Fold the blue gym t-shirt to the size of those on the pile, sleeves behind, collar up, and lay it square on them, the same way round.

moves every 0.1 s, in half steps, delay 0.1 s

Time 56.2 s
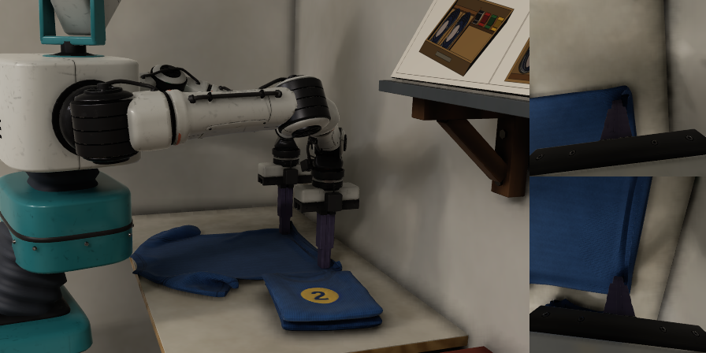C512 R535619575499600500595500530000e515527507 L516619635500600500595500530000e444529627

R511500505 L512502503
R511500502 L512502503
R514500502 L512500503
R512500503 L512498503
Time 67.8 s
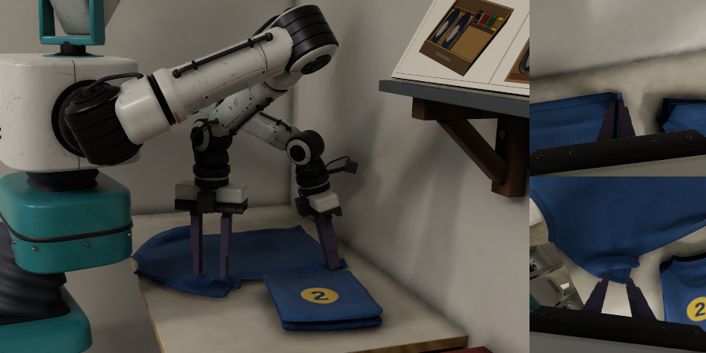C512 R477611539499600500598501481040e515501491 L540620577526596507527500404005e459530602

R500516500502500499500
R500520500
R500522500
R500522500499500498500
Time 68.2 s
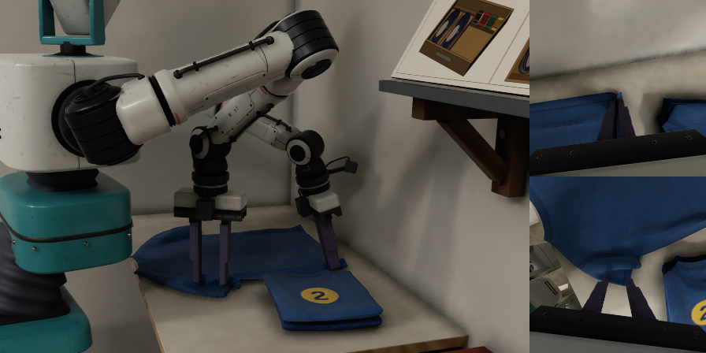C512 R477615539500600500598500481040e515502492 L540620577526596507527500404005e459530602

R500518500
R503514500
R503508500
hold
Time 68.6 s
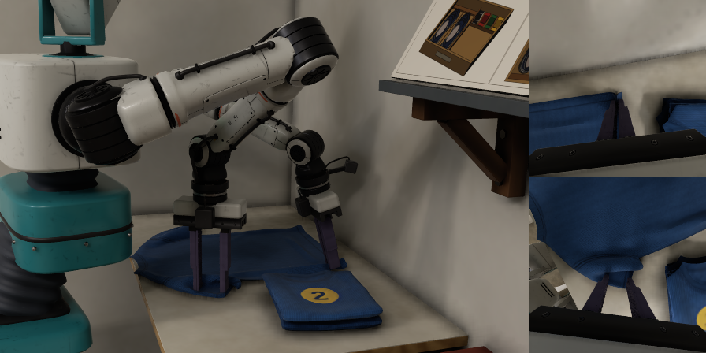C512 R477619539500600500598499481040e515505495 L540620577526596507527500404005e459530602

R500500500
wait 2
R500502500
R500504500
hold
R501502502
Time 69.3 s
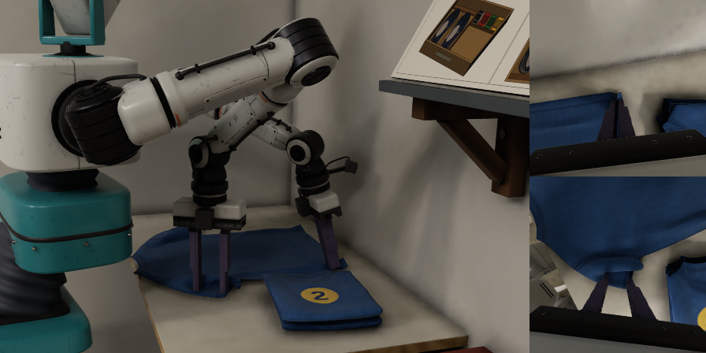C512 R477619539501600500598499481040e515505495 L540620577526596507527500404005e459530602

R501504502
hold
hold
R500502500
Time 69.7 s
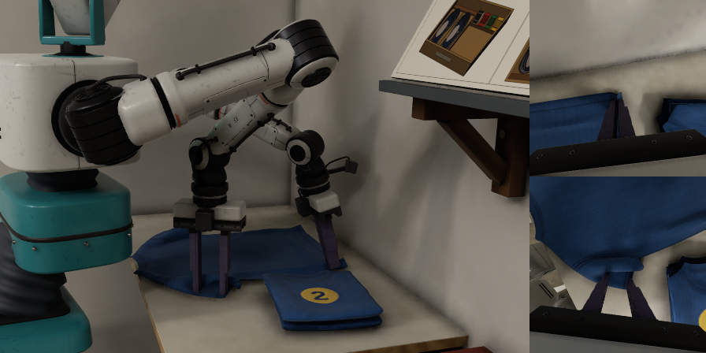C512 R477620539501600500598499481040e515506495 L540620577526596507527500404005e459530602

hold
R502504499500500500495
hold
R501502502
R501502502
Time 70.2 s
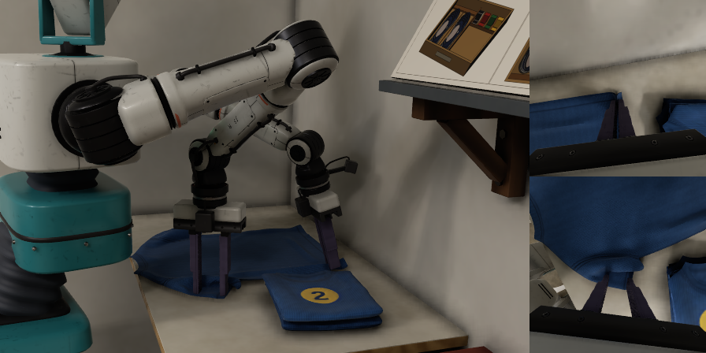C512 R477620539501600500598499481040e516506495 L540620577526596507527500404005e459530602

hold
R500504500
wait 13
R501504502
hold
hold
hold
hold
hold
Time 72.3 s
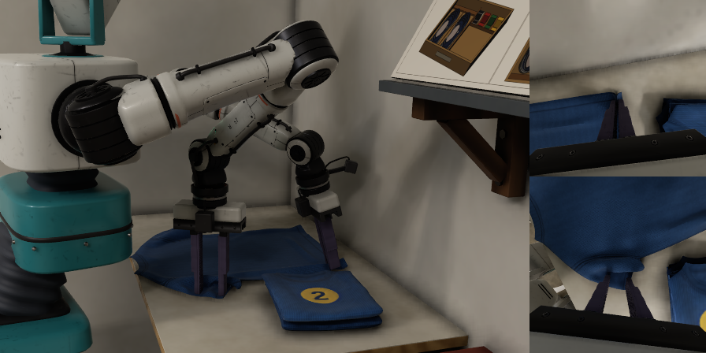C512 R477620539501600500598499481035e516506495 L540620577526596507527500404005e459530602

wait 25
R500504500500500500495
hold
hold
hold
hold
R503504500500500500497
hold
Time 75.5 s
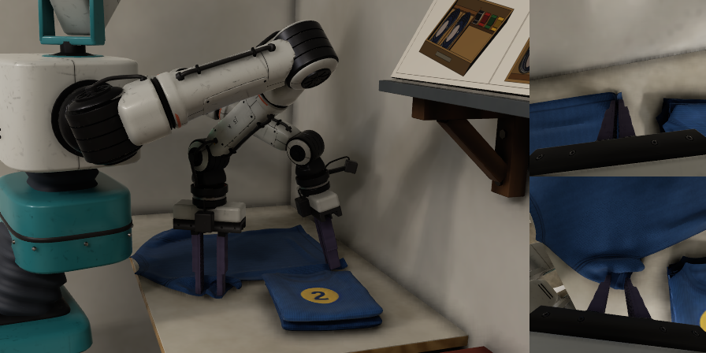C512 R476620539501600500598499481030e516506496 L540620577526596507527500404005e459530602

hold
R500504500500500500497
hold
R502504499500500500495
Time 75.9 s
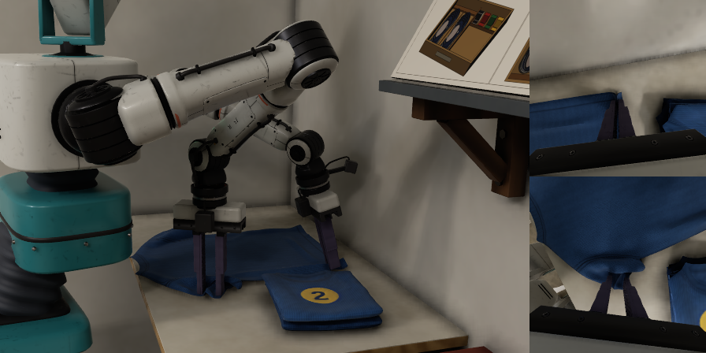C512 R477620539501600500598499481025e516506495 L540620577526596507527500404005e459530602

hold
R503504500498500501495
hold
R500504500500500500492
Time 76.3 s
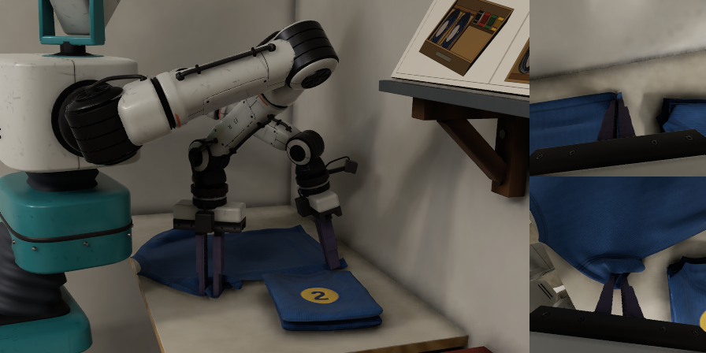C512 R477620539500600500598500481015e516506495 L540620577526596507527500404005e459530602

R500504500500500500492
hold
R500506500
hold
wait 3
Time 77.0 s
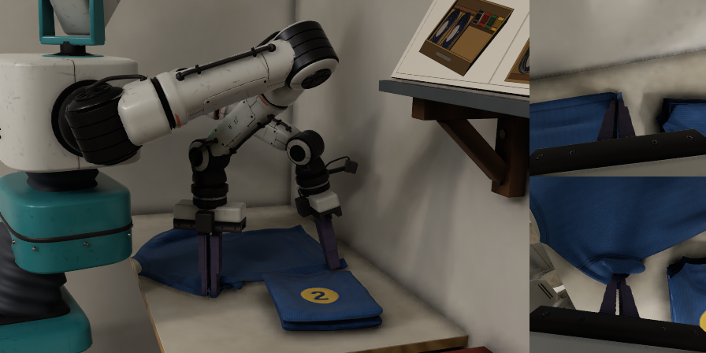C512 R477620539501600500598499481006e516506495 L540620577526596507527500404005e459530602

hold
R500504500
hold
R500506500
hold
hold
hold
hold
hold
hold
hold
hold
hold
R500504500
hold
R500506500
hold
hold
hold
hold
hold
hold
hold
hold
hold
hold
R500504500
hold
R500506500
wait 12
R500504500
hold
R500506500
hold
hold
hold
hold
Re510518490
Re521546477
Re526564468
Re524572468
